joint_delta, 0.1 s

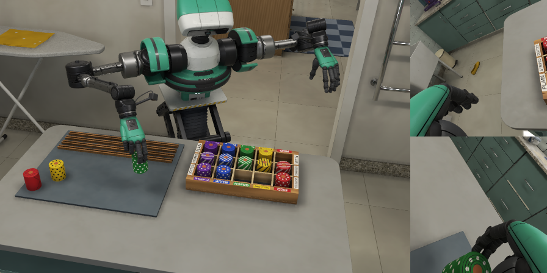R joints 67 88 -46 114 79 -66 25, 508 -380 162, -1 0 -100, 100 4 -1, 46, tips 15 15 124, 24 76 125, 6 76 125, -10 43 56, -22 42 51. L joints 110 90 -64 119 89 -88 29, 443 363 293, 0 0 -100, -100 0 0, 96, tips 15 12 123, 21 -106 124, 4 -106 125, -13 -107 122, -28 -104 102. Torso joints 190. Base. Camera 1731 -615 1057, -78 30 -55, 35 94 2

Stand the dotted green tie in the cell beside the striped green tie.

R517396509514423427569485t501513498i500494499m500494498r500500500l500500500 L500500500500500500500500 B500500500
